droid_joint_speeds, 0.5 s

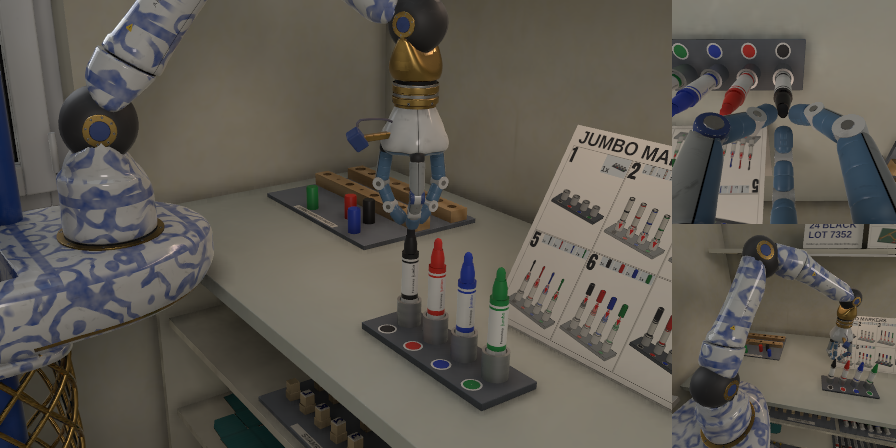R joints 17 32 -45 97 24 63 -128, 353 -363 171, -1 0 -100, 53 85 -1, 13, tips 0 -15 146, 12 7 146, -13 7 146. Torso joints 490. Base. Camera -291 -1138 522, 53 78 -34, 83 -56 -1

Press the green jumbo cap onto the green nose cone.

[-0.50, -0.32, -0.06, 0.26, -0.22, -0.03, 0.47, 0.70, 0.000, -0.022, 0.000, 0.019, 0.012, 0.000, -0.019, 0.012, 0.000, 0.000, 0.000, 0.000, 0.000]
